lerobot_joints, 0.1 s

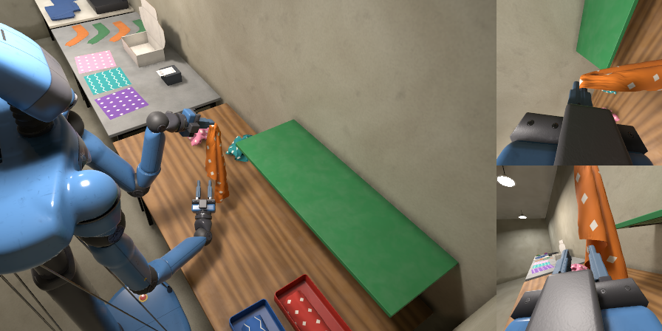R joints -24 0 74 139 -54 -135, 487 94 231, 45 78 43, 87 -50 0, 36. L joints -17 21 143 -19 -100 -84, 556 146 493, 90 7 -43, -43 -3 -90, 2. Torso joints 757. Base. Camera 118 -825 1348, 38 59 -72, 85 -52 2
{"right_j1.pos": -23.7, "right_j2.pos": 0.4, "right_j3.pos": 73.6, "right_j4.pos": 138.8, "right_j5.pos": -54.3, "right_j6.pos": -135.4, "right_grip.pos": 38, "left_j1.pos": -17.0, "left_j2.pos": 20.6, "left_j3.pos": 142.9, "left_j4.pos": -19.3, "left_j5.pos": -100.0, "left_j6.pos": -84.2, "left_grip.pos": 2, "t1.pos": 757.0, "forward.pos": 0.0, "left.pos": 0.0, "turn_left.pos": 0.0}

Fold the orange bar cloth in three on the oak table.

{"right_j1.pos": -25.5, "right_j2.pos": 2.5, "right_j3.pos": 72.6, "right_j4.pos": 139.7, "right_j5.pos": -52.3, "right_j6.pos": -136.1, "right_grip.pos": 38, "left_j1.pos": -17.0, "left_j2.pos": 20.6, "left_j3.pos": 143.0, "left_j4.pos": -19.3, "left_j5.pos": -100.0, "left_j6.pos": -84.1, "left_grip.pos": 0, "t1.pos": 757.0, "forward.pos": -0.1, "left.pos": 0.2, "turn_left.pos": 0.0}
